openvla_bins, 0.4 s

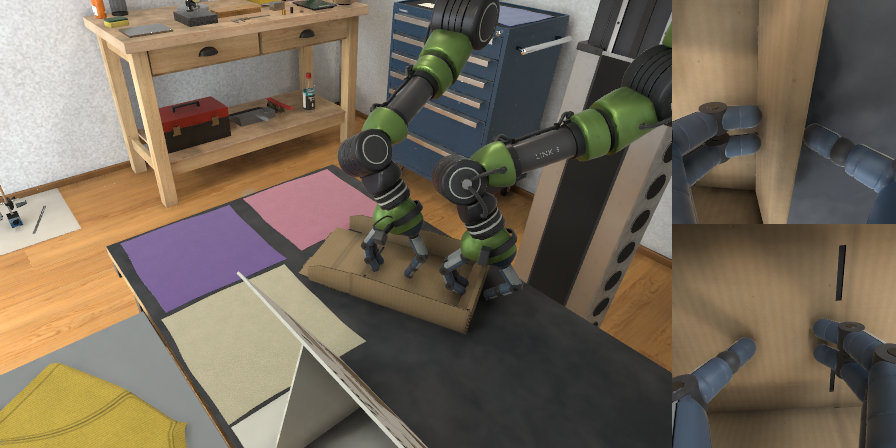R 111 80 924, -1 82 58, -90 -26 35, 46, tips 0 -32 146, 12 31 147, -12 31 147. L 253 129 873, -3 81 58, 90 27 -34, 29, tips 0 22 128, 12 -24 130, -12 -24 129. Base. Camera 617, 1 -82 -58

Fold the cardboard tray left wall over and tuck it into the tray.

128 127 128 128 128 128 112 128 128 128 128 128 128 128 128 128 128 128 128 128 128 128 19 128 125 127 128 131 127 128 132 127 128 128 128
